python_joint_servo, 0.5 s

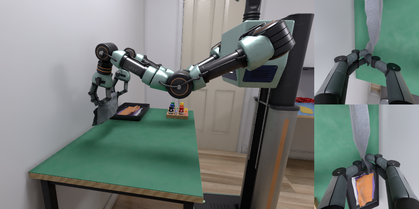R joints 53 -16 66 -6 -100 13, 698 -76 198, 31 12 -94, 95 -9 30, 0, tips 0 -6 142, 12 7 145, -12 8 145. L joints 56 -9 61 4 -99 1, 714 120 198, 29 -19 -94, -95 9 -31, 0, tips 0 6 143, 12 -5 145, -12 -6 145. Torso joints 668. Base. Camera 382 852 386, 9 -97 -24, -100 -10 2
right.servo_j([0.919, -0.277, 1.146, -0.104, -1.741, 0.227])
right.gripper.move(0.000)
right.move_thumb(0.000, -0.006, 0.142)
right.move_index(0.012, 0.007, 0.145)
right.move_middle(-0.012, 0.008, 0.145)
left.servo_j([0.976, -0.152, 1.062, 0.069, -1.726, 0.016])
left.gripper.move(0.000)
left.move_thumb(0.000, 0.006, 0.143)
left.move_index(0.012, -0.005, 0.145)
left.move_middle(-0.012, -0.006, 0.145)
torso.move(0.668)
base.move(0.000, 0.000, 0.000)

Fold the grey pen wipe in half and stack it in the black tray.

right.servo_j([0.920, -0.279, 1.144, -0.107, -1.741, 0.228])
right.move_thumb(0.000, 0.011, 0.132)
right.move_index(0.012, -0.007, 0.138)
right.move_middle(-0.012, -0.006, 0.138)
left.servo_j([0.975, -0.150, 1.063, 0.071, -1.726, 0.016])
left.move_thumb(0.000, -0.011, 0.133)
left.move_index(0.012, 0.011, 0.137)
left.move_middle(-0.012, 0.009, 0.138)
base.move(-0.029, -0.149, -0.039)
